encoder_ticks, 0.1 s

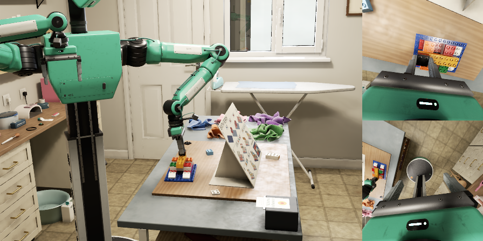R joints 111 41 -84 126 -65 97 -93, 404 -131 1347, 0 0 -100, 0 -100 0, 110. L joints 66 81 -121 137 34 -66 -46, 274 386 942, 8 15 -99, 87 -50 0, 31. Torso joints 831. Base. Camera 1979 -308 1604, -89 36 -27, 39 92 -3
3309,2513,1098,3478,1304,3148,992,110,2804,2972,669,3605,2438,1300,1528,31,831,0,0,2048

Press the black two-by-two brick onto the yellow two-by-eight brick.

3309,2513,1098,3478,1305,3148,992,110,2804,2975,669,3603,2440,1302,1525,21,831,0,0,2048
